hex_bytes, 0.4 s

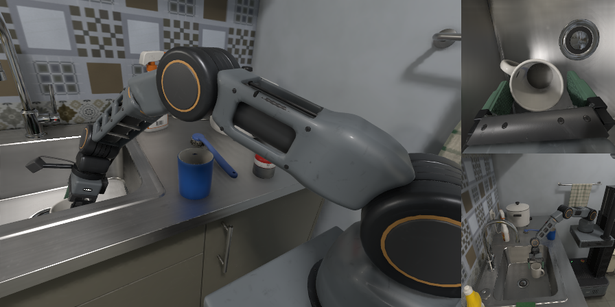R -350 419 437, -36 90 -24, -54 0 84, 94. Camera 1155, 5 46 89, 99 -10 0

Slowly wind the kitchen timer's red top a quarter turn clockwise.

86F7A547981E7977A1006
